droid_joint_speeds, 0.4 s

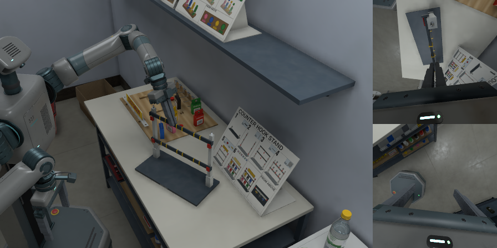R joints 103 83 -78 137 -70 105 -123, 354 -409 1014, 0 0 -100, 0 -100 0, 128. L joints 112 38 -100 104 -85 71 36, 659 132 1045, 31 -19 -93, 52 86 0, 5. Torso joints 635. Base. Camera 876 -1140 1999, -10 80 -60, 99 12 0

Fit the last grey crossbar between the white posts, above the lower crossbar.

[0.00, 0.00, 0.00, 0.00, 0.00, 0.00, 0.00, 0.00, -0.04, 0.00, -0.02, 0.03, -0.06, -0.04, 0.03, 1.00, 0.000, 0.000, 0.000, 0.000]
